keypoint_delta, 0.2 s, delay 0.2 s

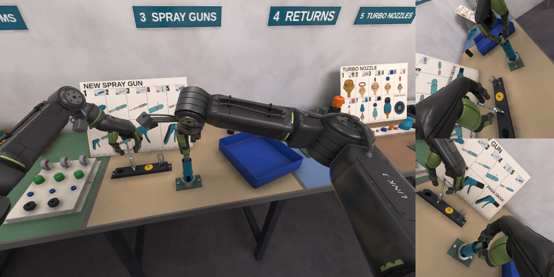R -68 362 431, 1 100 -3, -24 3 97, 11, tips 16 33 124, 24 58 126, 6 60 126, -10 43 56, -22 42 51. L -271 395 482, -1 100 0, -86 -1 -50, 28, tips 15 -26 124, 24 -68 126, 6 -68 125, -10 -40 66, -22 -39 59. Base. Head -11 35. Camera 1283, 0 58 81, 100 0 0

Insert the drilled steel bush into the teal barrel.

R500515500496501511502500490t499514496i499494498m500492497r500500500l500500500 L500534500496500499504500503t500500500i500500500m500500500r500500500l500500500 B500500500
